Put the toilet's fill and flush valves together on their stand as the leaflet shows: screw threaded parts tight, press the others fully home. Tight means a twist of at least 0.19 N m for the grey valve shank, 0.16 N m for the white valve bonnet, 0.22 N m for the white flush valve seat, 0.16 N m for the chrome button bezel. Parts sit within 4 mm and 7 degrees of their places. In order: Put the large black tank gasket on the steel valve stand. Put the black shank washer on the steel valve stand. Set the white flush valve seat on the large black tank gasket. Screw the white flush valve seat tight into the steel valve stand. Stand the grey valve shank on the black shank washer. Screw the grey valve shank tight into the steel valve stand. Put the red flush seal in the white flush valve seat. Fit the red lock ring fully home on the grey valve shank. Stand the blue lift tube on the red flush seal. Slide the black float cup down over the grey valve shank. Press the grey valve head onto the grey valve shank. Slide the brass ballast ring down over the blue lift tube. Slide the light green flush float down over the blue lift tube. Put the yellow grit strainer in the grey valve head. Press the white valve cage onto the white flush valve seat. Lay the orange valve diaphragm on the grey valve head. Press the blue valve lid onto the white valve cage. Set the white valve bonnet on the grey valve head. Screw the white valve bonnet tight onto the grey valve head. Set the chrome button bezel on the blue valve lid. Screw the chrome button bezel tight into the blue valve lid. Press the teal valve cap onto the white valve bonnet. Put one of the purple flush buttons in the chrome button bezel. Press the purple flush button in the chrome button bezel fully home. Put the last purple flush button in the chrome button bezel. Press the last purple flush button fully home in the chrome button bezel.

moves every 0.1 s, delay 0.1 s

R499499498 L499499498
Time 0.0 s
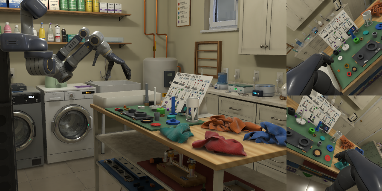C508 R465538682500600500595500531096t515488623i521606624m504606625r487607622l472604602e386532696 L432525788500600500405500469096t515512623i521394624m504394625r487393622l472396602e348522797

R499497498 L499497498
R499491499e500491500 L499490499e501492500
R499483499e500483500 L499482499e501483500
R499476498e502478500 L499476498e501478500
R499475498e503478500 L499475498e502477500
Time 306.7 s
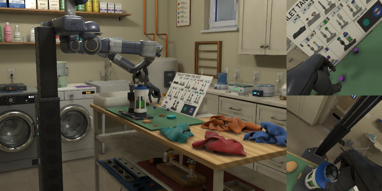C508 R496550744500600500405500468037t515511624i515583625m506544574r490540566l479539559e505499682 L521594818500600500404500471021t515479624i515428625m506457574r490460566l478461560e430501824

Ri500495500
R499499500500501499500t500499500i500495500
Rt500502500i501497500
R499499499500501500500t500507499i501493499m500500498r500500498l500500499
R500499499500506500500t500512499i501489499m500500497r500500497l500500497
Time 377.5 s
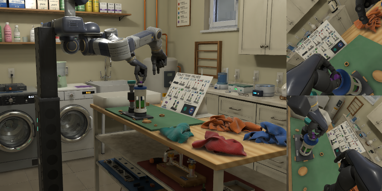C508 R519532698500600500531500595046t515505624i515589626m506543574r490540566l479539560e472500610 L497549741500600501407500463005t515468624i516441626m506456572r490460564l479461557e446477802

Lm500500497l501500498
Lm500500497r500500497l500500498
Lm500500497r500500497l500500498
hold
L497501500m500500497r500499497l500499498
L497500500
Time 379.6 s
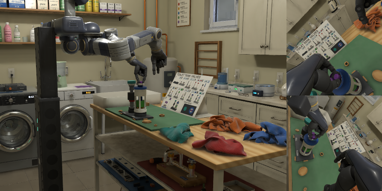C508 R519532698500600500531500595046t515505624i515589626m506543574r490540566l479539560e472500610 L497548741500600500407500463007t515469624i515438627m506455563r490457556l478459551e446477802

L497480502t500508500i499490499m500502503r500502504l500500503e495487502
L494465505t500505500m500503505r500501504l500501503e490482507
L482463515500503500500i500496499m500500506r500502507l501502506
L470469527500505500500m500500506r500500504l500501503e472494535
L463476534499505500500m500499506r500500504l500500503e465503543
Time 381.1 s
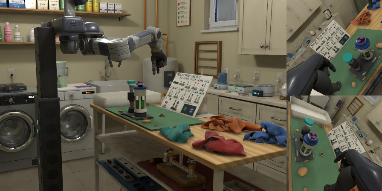C508 R519531698500600500531500595046t515505624i515589626m506543574r490540566l479539560e472500610 L453527782501600500401501486018t515476624i515430626m507457574r490460566l479460559e381491841

hold
hold
hold
L498499500
hold
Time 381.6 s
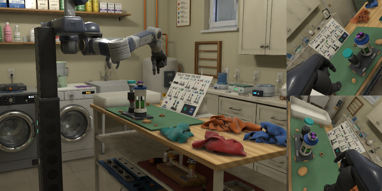C508 R519532698499600500531500595046t515505624i515589626m506543574r490540566l479539560e472500610 L451529784500600500401500488018t515476624i515430626m507457574r490460566l479460559e375495841

hold
hold
hold
hold
hold
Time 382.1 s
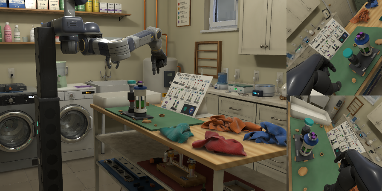C508 R519532698500600500531500595046t515505624i515589626m506543574r490540566l479539560e472500610 L450529784500600500401500488018t515476624i515430626m507457574r490460566l479460559e375495841

hold
hold
hold
hold
hold
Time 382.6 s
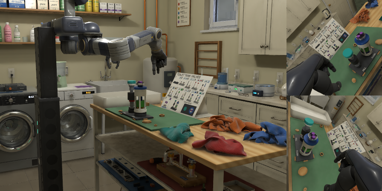C508 R519532698500600500531500595046t515505624i515589626m506543574r490540566l479539560e472500610 L450529784500600500401500488018t515476624i515430626m507457574r490460566l479460559e375495841

done
